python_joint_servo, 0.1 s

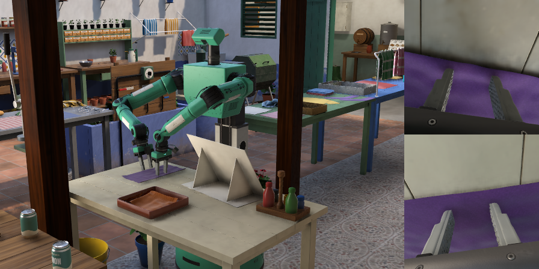R joints 61 37 -87 101 -110 68 157, 528 -97 27, 0 24 -97, -100 3 1, 47. L joints 91 13 -127 93 91 -49 -13, 537 25 25, -1 -7 -100, 100 -3 -1, 47. Torso joints 702. Base. Camera 2434 1944 887, -74 -63 -24, -65 76 -1
right.servo_j([1.062, 0.639, -1.519, 1.770, -1.923, 1.184, 2.733])
right.gripper.move(0.047)
left.servo_j([1.591, 0.234, -2.220, 1.628, 1.581, -0.861, -0.228])
left.gripper.move(0.047)
torso.move(0.702)
base.move(0.000, 0.000, 0.000)

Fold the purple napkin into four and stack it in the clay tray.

right.servo_j([1.063, 0.641, -1.519, 1.773, -1.924, 1.184, 2.735])
left.servo_j([1.594, 0.235, -2.219, 1.631, 1.579, -0.862, -0.225])
torso.move(0.696)
